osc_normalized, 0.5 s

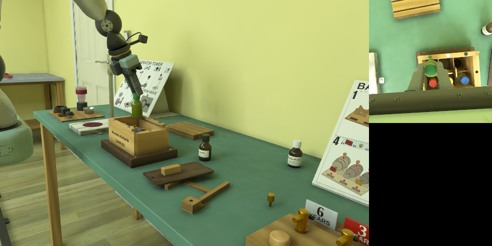R 454 -88 193, 40 0 -91, 0 -100 0, 22. Camera -11 -947 332, 60 77 -24, 79 -61 3

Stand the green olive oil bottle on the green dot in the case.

[0.000, 0.003, -0.412, 0.000, 0.000, 0.000, 0.99]
